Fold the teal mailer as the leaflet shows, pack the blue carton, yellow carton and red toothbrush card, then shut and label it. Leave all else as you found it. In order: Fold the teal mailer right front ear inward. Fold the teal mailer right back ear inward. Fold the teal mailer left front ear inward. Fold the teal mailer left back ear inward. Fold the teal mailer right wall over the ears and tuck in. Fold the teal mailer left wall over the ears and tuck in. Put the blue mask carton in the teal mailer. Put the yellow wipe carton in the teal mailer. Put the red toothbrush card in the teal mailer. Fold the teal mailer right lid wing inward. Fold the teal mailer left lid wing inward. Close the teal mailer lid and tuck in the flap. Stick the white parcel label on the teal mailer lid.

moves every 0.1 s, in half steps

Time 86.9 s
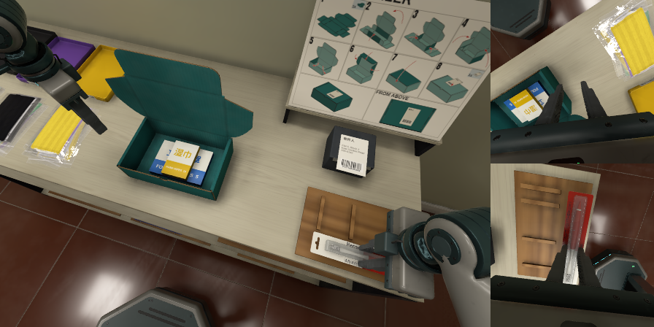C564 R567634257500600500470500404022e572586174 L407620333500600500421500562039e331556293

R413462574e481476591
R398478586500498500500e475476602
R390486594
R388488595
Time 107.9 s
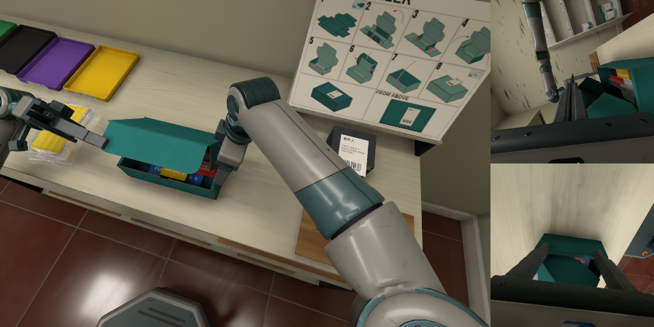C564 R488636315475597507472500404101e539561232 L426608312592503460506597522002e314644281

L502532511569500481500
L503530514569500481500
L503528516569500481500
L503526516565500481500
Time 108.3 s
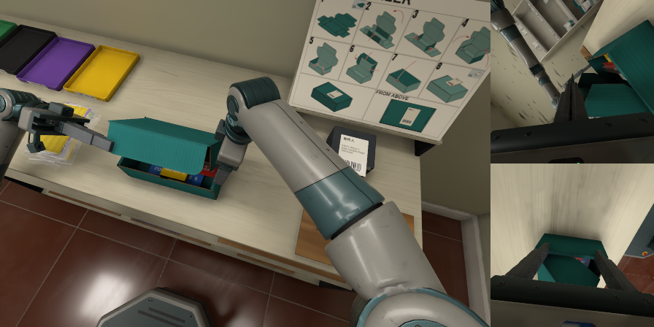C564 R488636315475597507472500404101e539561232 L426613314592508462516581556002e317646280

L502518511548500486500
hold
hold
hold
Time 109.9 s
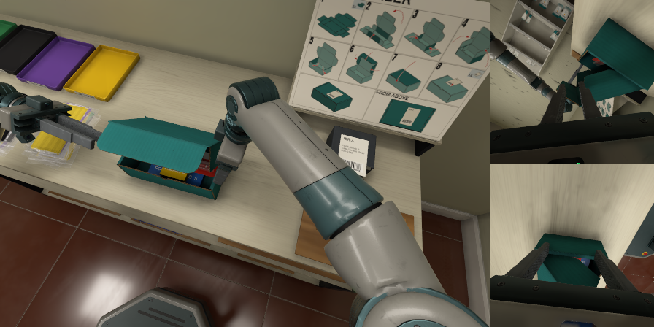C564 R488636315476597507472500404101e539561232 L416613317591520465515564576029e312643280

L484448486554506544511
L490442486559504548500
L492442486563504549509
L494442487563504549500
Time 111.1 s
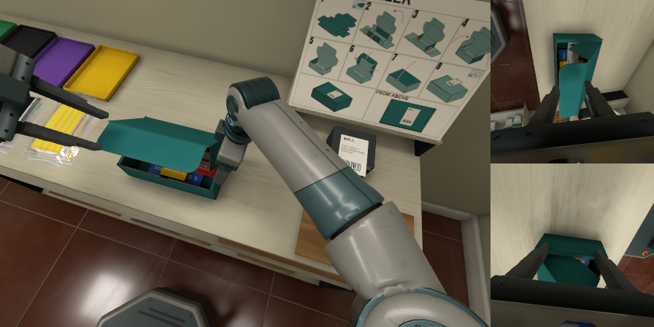C564 R488636315475597507472500404101e539561232 L432595312541589521506474596056e332586300

L614492491562504546500e634346490
L614490491562504546500e646342474
L610488492559504543500e650354460
L579490493544504531500e612394463
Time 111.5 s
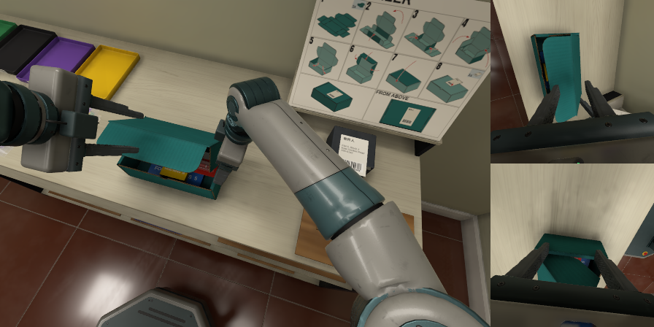C564 R488636315475597507472500404101e539561232 L449593311520585549518448583056e354561297

L544494497525502518500
hold
hold
hold
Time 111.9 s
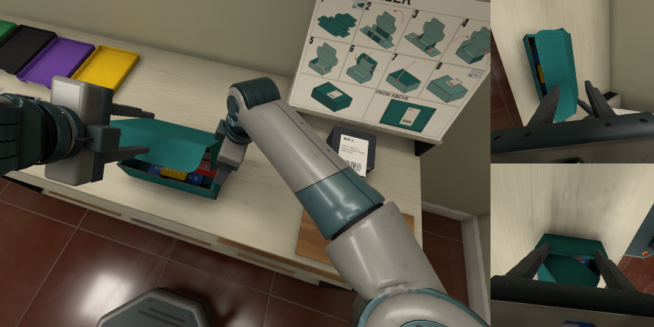C564 R488636315475597507472500404101e539561232 L453593311515582555522443579056e362553294

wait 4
L500502500
hold
hold
hold
L499524504
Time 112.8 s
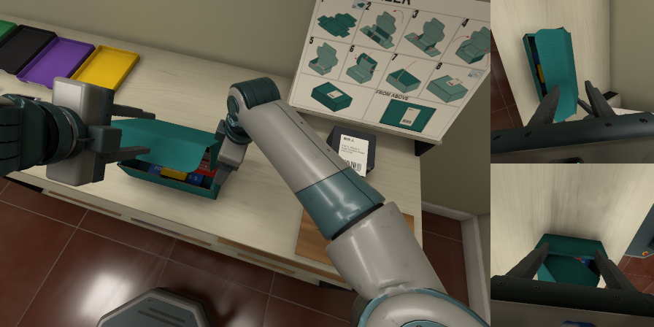C564 R488636315475597507472500404101e539561232 L453593311516582555522443579056e362553294

L500546506500502500500
L499556508
L500552506
L500548506
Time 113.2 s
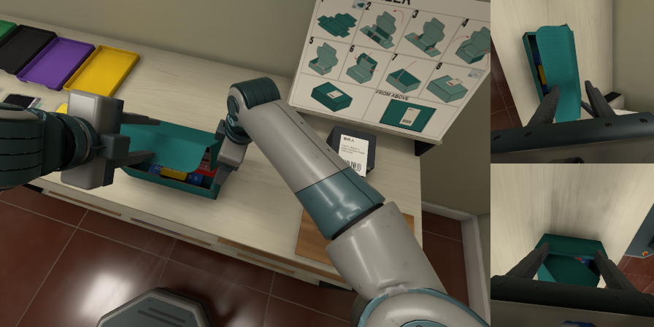C564 R488636315475597507472500404101e539561232 L453600311516582555523443579056e362558296

L501548509
L503548514
L506548519
L507546522
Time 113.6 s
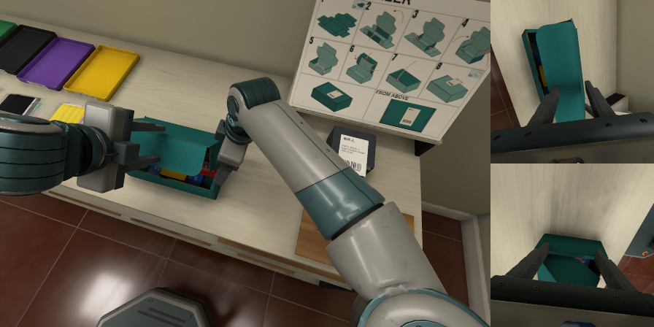C564 R488636315475597507472500404101e539561232 L454607313516582555522443579056e362563297

L506546524
L506546519
L503548516
L500552504
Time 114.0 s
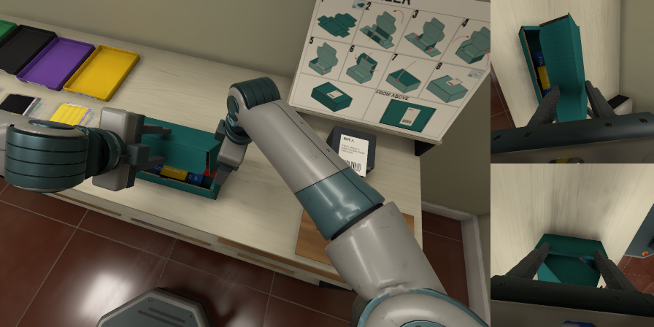C564 R488636315475597507472500404101e539561232 L455614316516582555523443579056e362567298

L496556492e500530506
L495552485e500524504
L494548483
L492546482
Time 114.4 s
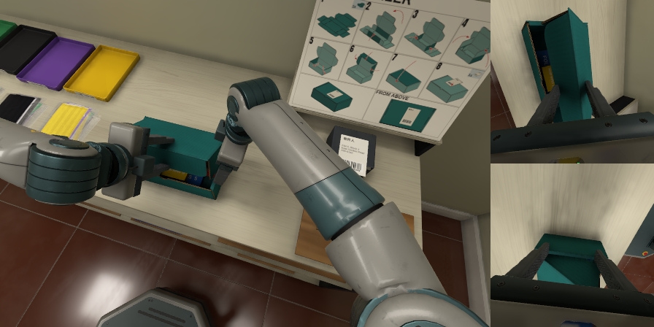C564 R488636315475597507472500404101e539562232 L454622314516582555523443579057e362571299

L494542483
L494532487
hold
hold
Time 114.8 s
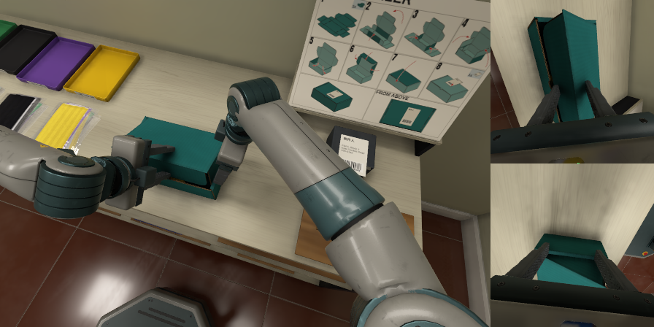C564 R488636315475597507472500404101e539562232 L453627312516582555522442579057e362574300

hold
hold
hold
L499506502485500505500
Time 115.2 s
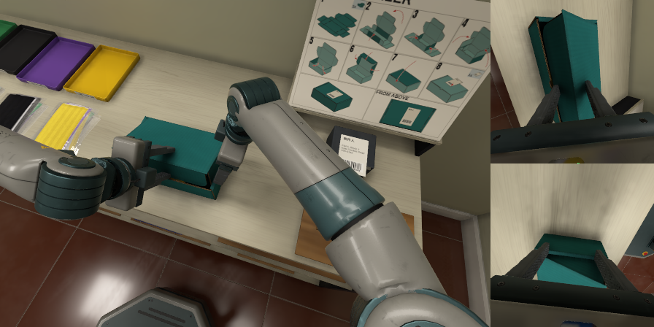C564 R488636315475597507472500404101e539562232 L453627311516582555523443579057e362574300

L497510501471500510500
L497514497457500512500
R501518496 L495516490452500514506
R506494496 L494520481453500512500
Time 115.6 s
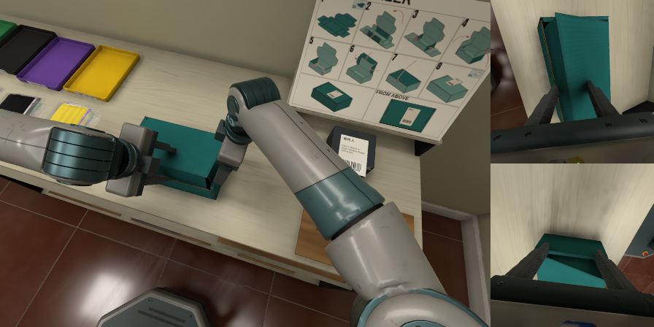C564 R488636315475597507472500404101e539562232 L453629311511591540525459588063e362575300

R517468494501500496494 L495522474455500513510
R544452491512502492500 L493526474464500510500
R571440486526504486491e544462433 L494528476474500507500
R607450482544506478500e568464397 L494528481
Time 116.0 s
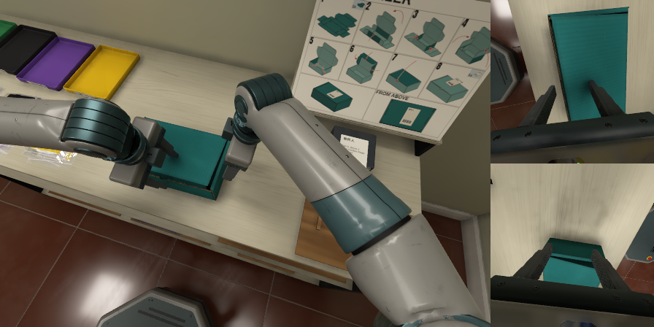C564 R495630314480597515471509405086e542558227 L452634308505598519527481594073e364578300

R633462481557508472490 L496530488
R648472481565510469500 L496528492
R653472478568510468491 L498524495
R653472478570510466500e583534347 L499516497
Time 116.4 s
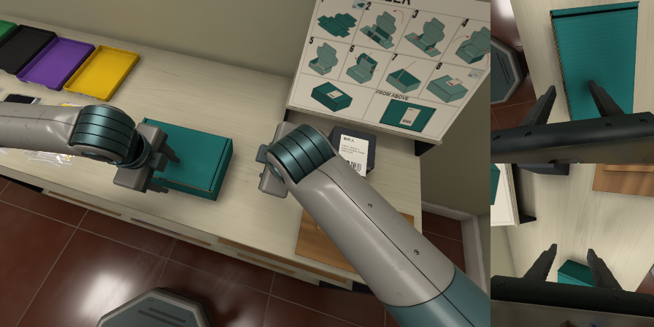C564 R519625311498588548471545416067e556556205 L452637307505598517527482595073e364581300

R654470476570510466491
R652468476570510466500
R650466475569506468492 L498504499
R646470474567498474500 L498482499
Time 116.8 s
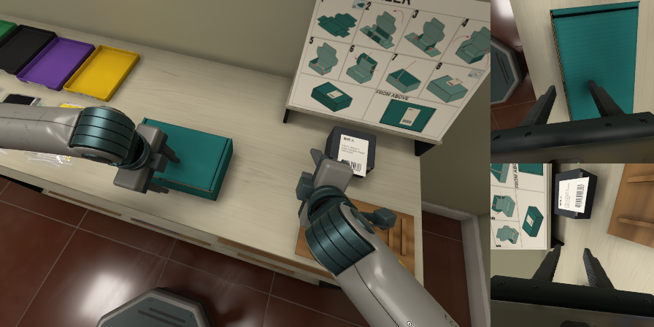C564 R544621308514563577478577440050e568567182 L452638307505598518527482594073e364581300

R637478470562486478494 L498460499497500501494
R614490470551476485500 L499448504
R588498469538468489500 L498448506
R567504474528464493500 L497454509497500501500e506474496
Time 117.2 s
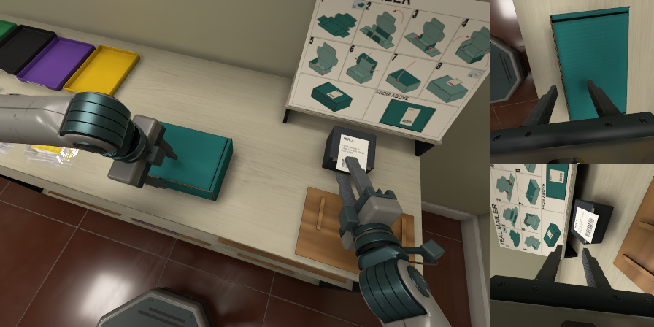C564 R561620303507540591490591461044e573582160 L452631307505599517527483595067e365578300

R555504480523470496500 L498464512e506476496
R536498488516480497500e501518475 L499476508
Re501520485 L499488504
R508494496
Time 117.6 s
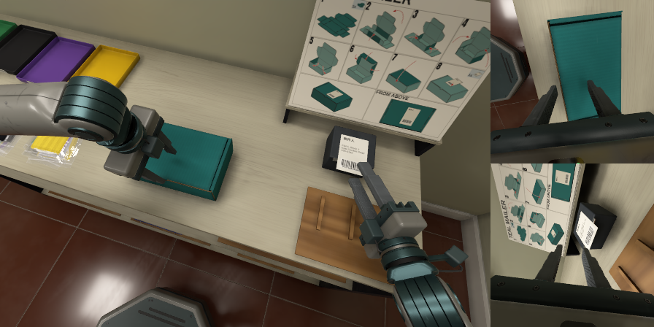C564 R567620302497532595496594467044e573585154 L452627309504599515527484595067e365575299

Re502520501
hold
Re501524503 Le504500500
hold
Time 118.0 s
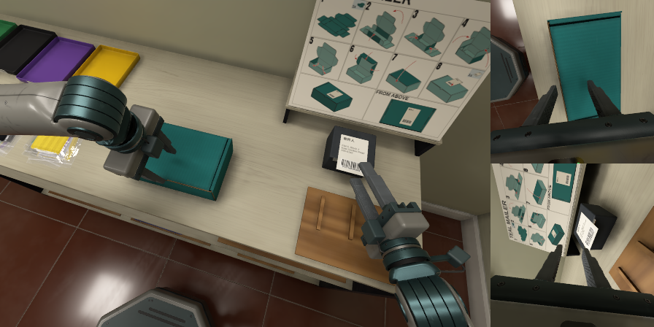C564 R568620302496532595496595468044e573588153 L452627309504599516527484595067e365575299

Re501524503 Le504498500
hold
Re501524503 Le504500500
hold
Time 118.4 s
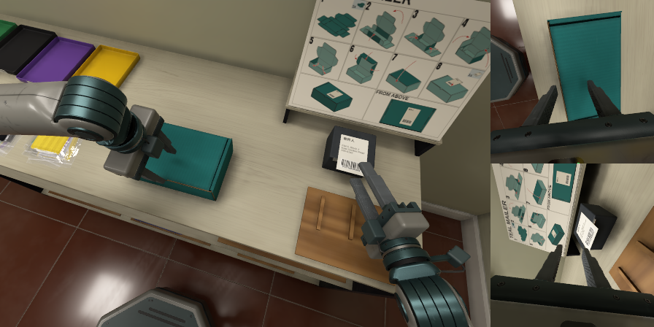C564 R568620302496532595496595468044e573591153 L452627309504599516527484595067e365574299

Re501524503 Le504500500
hold
Re499524504 Le504500500
hold
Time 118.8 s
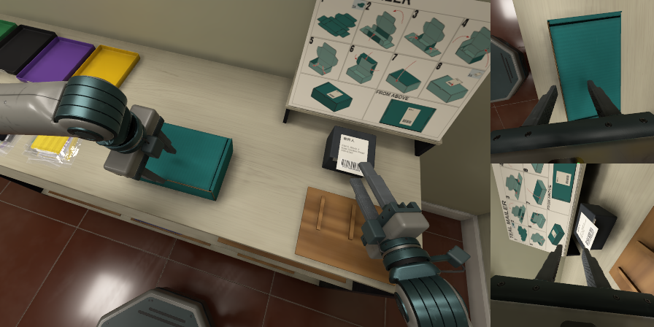C564 R568620302496532595496595468044e573594153 L452627309504599516527484595067e365574299

Re499524504
hold
Re498524506
Re498526506
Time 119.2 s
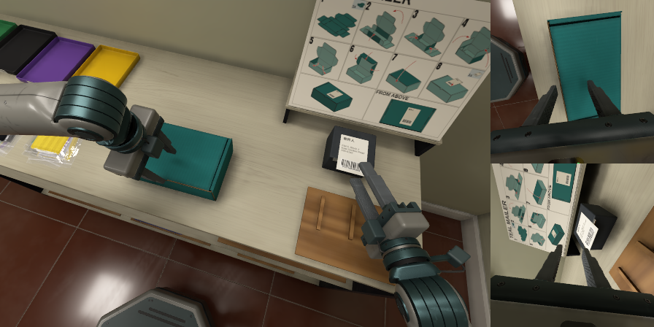C564 R568620302496532595496595468044e573597152 L452627309504599516527484595067e365574299

hold
Re498526506
Re498528506
Re497534507
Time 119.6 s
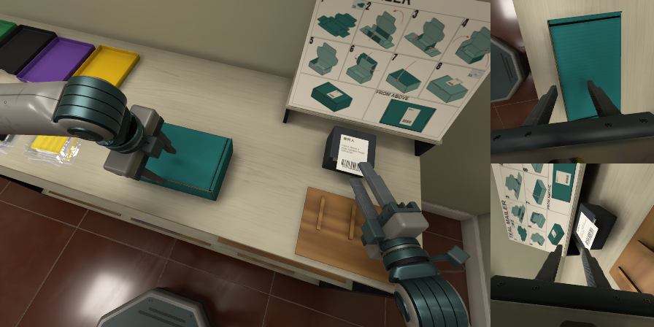C564 R567620302496532595496594468044e573600153 L452627309504599516527484595067e365574299

hold
Re497534503
Re496536505
R496498499e495540507
